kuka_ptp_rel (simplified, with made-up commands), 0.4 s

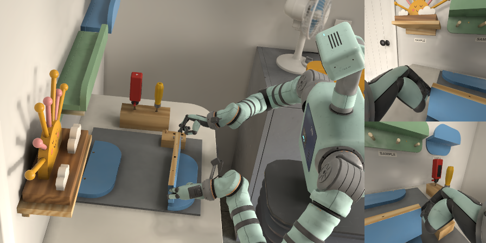R joints 23 48 -37 132 24 -97 149, 476 -196 105, 58 41 -70, 68 -72 14, 0, tips 18 37 67, 14 43 105, 5 37 62. L joints 27 34 -45 126 12 -94 149, 482 96 100, 59 -53 -61, -73 -67 -12, 0, tips 18 -37 67, 15 -38 104, 5 -37 62. Torso joints 283. Base. Camera 482 1256 1174, 0 -82 -57, -99 -7 11

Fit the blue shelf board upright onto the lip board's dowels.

R: PTP_REL {A1 -0.42, A2 0.18, A3 0.07, A4 0.34, A5 -0.18, A6 0.06, A7 0.03}
R: SET_index({index_x 1.3, index_y -0.5, index_z -0.8})
L: PTP_REL {A1 -0.37, A2 -0.20, A3 -0.16, A4 0.35, A5 -0.33, A6 -0.29, A7 0.03}
L: SET_index({index_x -0.6, index_y -1.0, index_z 0.7})
